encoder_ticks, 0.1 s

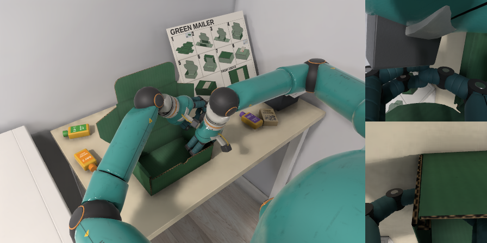R joints 89 57 -66 120 -118 89 173, 486 -123 14, 29 -1 -96, 1 100 -1, 8, tips 0 -13 129, 12 12 131, -12 12 131. L joints 82 23 -38 84 -102 65 145, 537 -162 95, 3 -79 -61, 7 61 -79, 0, tips 0 0 127, 12 -4 130, -12 -4 130. Torso joints 386. Base. Camera 62 297 617, 60 -49 -64, -62 -78 2
3065,2695,1302,3418,700,3061,4013,8,0,-13,129,12,12,131,-12,12,131,2986,2305,1614,3003,883,2788,3699,0,0,0,127,12,-4,130,-12,-4,130,386,0,0,2048

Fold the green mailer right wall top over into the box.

3066,2695,1303,3416,701,3060,4011,14,0,-15,129,12,14,131,-12,14,131,2967,2299,1615,2989,890,2775,3673,0,0,3,128,12,-2,129,-12,-2,129,385,0,0,2048
